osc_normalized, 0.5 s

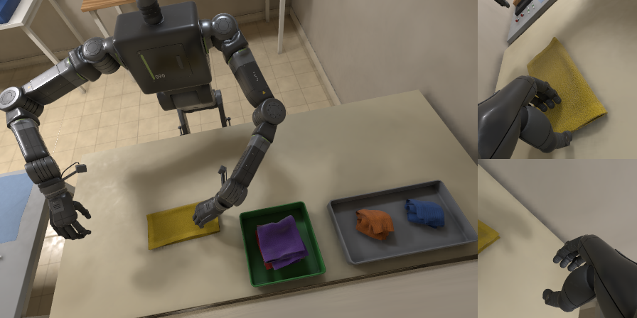R 539 -354 153, 16 3 -99, 97 20 17, 47, tips 15 16 124, 21 78 125, 4 78 125, -13 78 121, -28 80 109. L 536 47 25, 1 -5 -100, -9 99 -5, 49, tips 15 -15 124, 21 -79 125, 4 -78 125, -12 -79 122, -28 -81 109. Base. Camera 824 210 910, -50 -2 -87, 14 99 -10

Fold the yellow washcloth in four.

[0.000, 0.000, 0.000, 0.000, 0.000, 0.000, 0.03, 0.000, 0.000, 0.000, 0.000, 0.000, 0.000, 0.000, 0.000, 0.000, 0.000, 0.000, 0.000, 0.000, 0.000, 0.000, 0.001, -0.001, -0.043, 0.000, 0.000, 0.000, -0.01, 0.000, 0.000, 0.000, 0.000, 0.000, 0.000, 0.000, 0.000, 0.000, 0.000, 0.000, 0.000, 0.000, 0.000, 0.000, 0.000, 0.000, 0.000]
